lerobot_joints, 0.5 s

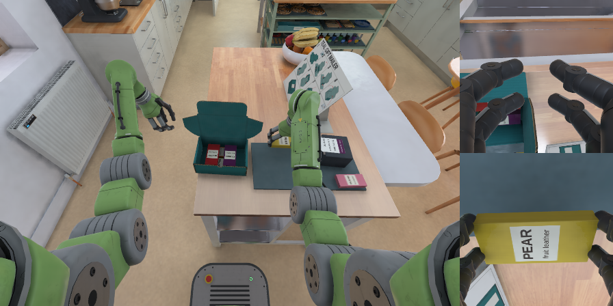R joints 4 14 40 60 134 128 43, 619 -233 87, 18 -1 -98, 5 100 0, 104, tips 19 -61 147, 18 59 147, -18 59 147, -18 -61 147. L joints 13 35 30 48 72 -140 -134, 660 254 157, 13 -28 -95, 99 0 14, 23, tips 19 19 146, 18 -20 147, -18 -20 147, -18 20 147. Torso joints 798. Base. Head 0 55. Camera 107 1 734, 57 0 -82, 0 -100 0
{"right_j1.pos": 4.0, "right_j2.pos": 13.8, "right_j3.pos": 39.6, "right_j4.pos": 59.6, "right_j5.pos": 134.5, "right_j6.pos": 128.4, "right_j7.pos": 43.1, "right_grip.pos": 82, "right_thumb_x.pos": 18.7, "right_thumb_y.pos": -61.0, "right_thumb_z.pos": 147.5, "right_index_x.pos": 18.4, "right_index_y.pos": 59.0, "right_index_z.pos": 147.0, "right_middle_x.pos": -18.4, "right_middle_y.pos": 59.2, "right_middle_z.pos": 146.9, "right_ring_x.pos": -18.4, "right_ring_y.pos": -60.7, "right_ring_z.pos": 147.1, "left_j1.pos": 13.1, "left_j2.pos": 35.0, "left_j3.pos": 30.1, "left_j4.pos": 48.5, "left_j5.pos": 72.3, "left_j6.pos": -139.6, "left_j7.pos": -134.0, "left_grip.pos": 18, "left_thumb_x.pos": 18.7, "left_thumb_y.pos": 19.2, "left_thumb_z.pos": 146.3, "left_index_x.pos": 18.4, "left_index_y.pos": -20.0, "left_index_z.pos": 146.6, "left_middle_x.pos": -18.4, "left_middle_y.pos": -19.7, "left_middle_z.pos": 146.7, "left_ring_x.pos": -18.4, "left_ring_y.pos": 20.1, "left_ring_z.pos": 146.6, "t1.pos": 798.5, "forward.pos": 0.0, "left.pos": 0.0, "turn_left.pos": 0.0, "pan.pos": 0.0, "tilt.pos": 55.0}

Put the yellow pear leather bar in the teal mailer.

{"right_j1.pos": 3.5, "right_j2.pos": 11.8, "right_j3.pos": 44.3, "right_j4.pos": 60.2, "right_j5.pos": 130.4, "right_j6.pos": 134.4, "right_j7.pos": 39.6, "right_grip.pos": 71, "right_thumb_x.pos": 18.7, "right_thumb_y.pos": -39.5, "right_thumb_z.pos": 148.8, "right_index_x.pos": 18.4, "right_index_y.pos": 26.6, "right_index_z.pos": 146.9, "right_middle_x.pos": -18.4, "right_middle_y.pos": 26.8, "right_middle_z.pos": 146.8, "right_ring_x.pos": -18.4, "right_ring_y.pos": -25.9, "right_ring_z.pos": 146.9, "left_j1.pos": 13.1, "left_j2.pos": 34.9, "left_j3.pos": 30.2, "left_j4.pos": 48.6, "left_j5.pos": 72.4, "left_j6.pos": -139.7, "left_j7.pos": -133.9, "left_grip.pos": 18, "left_thumb_x.pos": 18.7, "left_thumb_y.pos": 18.8, "left_thumb_z.pos": 146.1, "left_index_x.pos": 18.4, "left_index_y.pos": -19.9, "left_index_z.pos": 146.1, "left_middle_x.pos": -18.4, "left_middle_y.pos": -19.4, "left_middle_z.pos": 146.1, "left_ring_x.pos": -18.4, "left_ring_y.pos": 19.9, "left_ring_z.pos": 146.1, "t1.pos": 798.5, "forward.pos": 0.0, "left.pos": -0.1, "turn_left.pos": 0.0, "pan.pos": 0.1, "tilt.pos": 54.9}
